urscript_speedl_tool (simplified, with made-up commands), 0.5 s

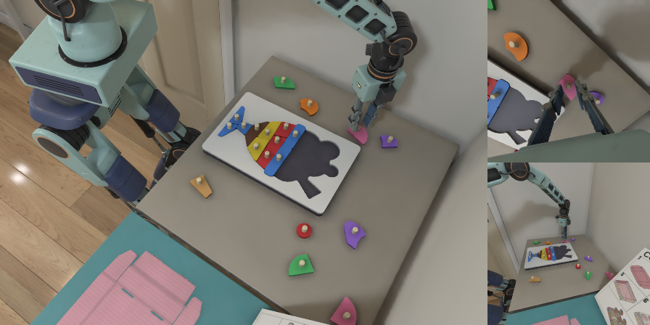R 300 837 632, 0 100 0, 94 0 33, 30. Base. Camera 1634, 0 86 52, 100 0 0

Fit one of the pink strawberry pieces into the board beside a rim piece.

speedl(in_tool([-0.001, -0.002, 0.038, -0.01, 0.00, 0.00]), a=5)
rq_move(211)
set_base([0.000, 0.000, 0.000])
